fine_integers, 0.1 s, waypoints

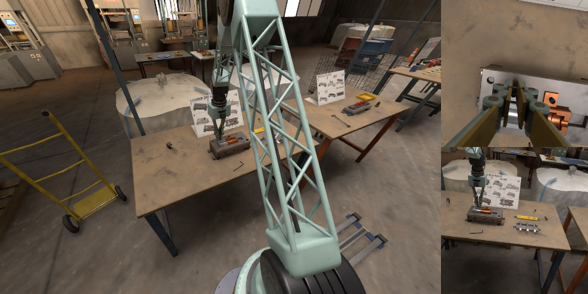R 829 -182 114, 0 0 -100, 2 -100 0, 8. Base. Camera 56 174 775, 67 -32 -67, -43 -90 0
82923,-18154,11433,-31374,-285,-15,828,0,0,0

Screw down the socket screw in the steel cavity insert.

82806,-18664,11430,-30525,7393,-14,0,0,1,0
